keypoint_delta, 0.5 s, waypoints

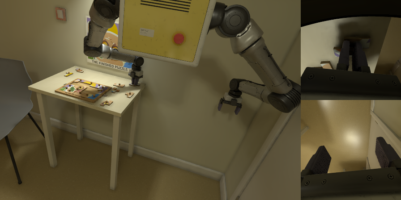R 566 533 947, 0 100 0, 98 0 -21, 94. L -37 559 1229, 0 100 0, 85 0 -52, 10. Base. Camera 1340, 7 49 87, 99 -14 0

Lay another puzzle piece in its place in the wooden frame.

R500500500 L472461480494499507508500489 B500500500
